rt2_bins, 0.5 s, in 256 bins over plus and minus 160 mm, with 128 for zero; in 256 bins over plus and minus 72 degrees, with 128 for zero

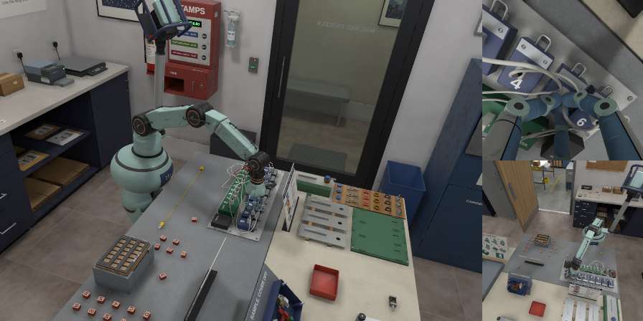R 632 -199 952, 1 -1 -100, 12 -99 1, 3, tips 0 -10 146, 8 3 145, -9 3 144. Base. Camera 877 -1496 2023, -21 82 -53, 95 29 8

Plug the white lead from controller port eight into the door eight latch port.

0 127 127 131 128 127 128 241 128 128 128 128 131 130 127 131 131 128 128 128
